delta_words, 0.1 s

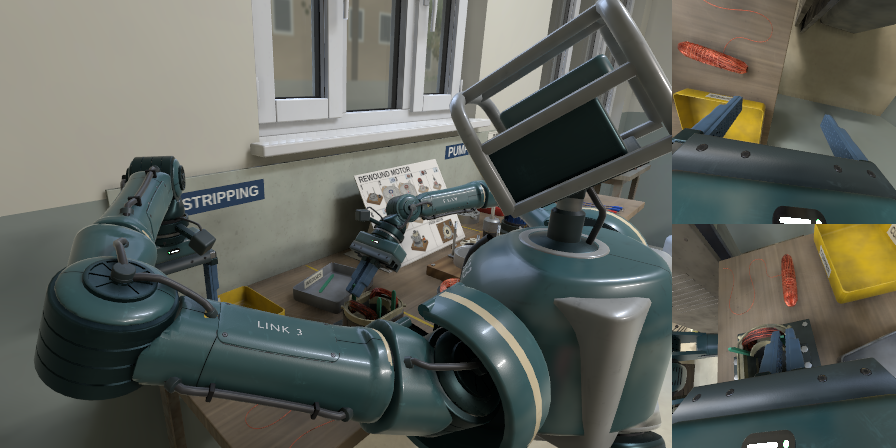R 40 407 765, -53 70 -49, -68 0 73, 7. L -248 333 555, 0 100 0, -73 0 -69, 110. Base. Camera 521, 0 32 95, 100 0 0

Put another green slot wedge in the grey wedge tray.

R up 32 away 1 tipaway 0 close 7 L right 0
